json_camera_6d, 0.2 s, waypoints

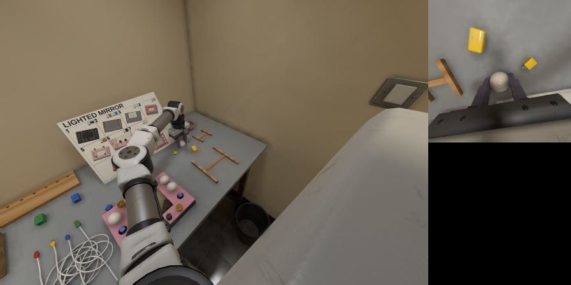R -186 5 846, 0 76 65, -64 50 -58, 38. Base. Head -38 40. Camera 575, 0 -76 -65
{"arm": {"position": [-0.186, 0.005, 0.846], "rotation": [0.765, 0.422, -0.487, -0.644, 0.496, -0.582], "gripper": 0.038}, "base": [0.000, 0.000, 0.000], "head": [-0.665, 0.706]}

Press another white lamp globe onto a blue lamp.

{"arm": {"position": [-0.186, -0.006, 0.836], "rotation": [0.765, 0.422, -0.487, -0.644, 0.496, -0.582], "gripper": 0.028}, "base": [0.000, 0.000, 0.000], "head": [-0.665, 0.706]}
